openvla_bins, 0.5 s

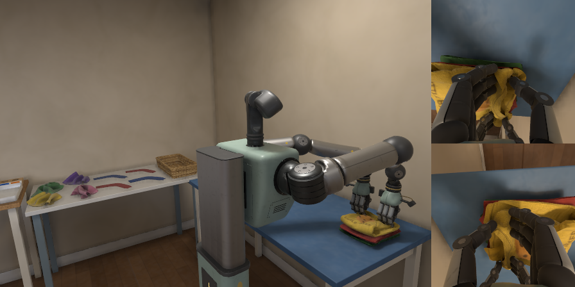R 789 349 1282, 3 97 23, -87 14 -47, 21, tips 0 -20 145, 23 19 147, 0 19 147, -23 19 147. L 725 328 1397, 6 98 18, 86 -14 49, 21, tips 0 20 145, 23 -19 147, 0 -19 146, -23 -18 147. Base. Camera 1559, -5 -98 -21

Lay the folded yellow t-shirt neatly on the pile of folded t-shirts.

130 128 129 128 128 128 76 128 120 128 128 136 128 128 136 128 128 136 129 130 127 130 128 128 128 77 128 135 128 128 121 128 128 121 127 128 121 128 128 128 128
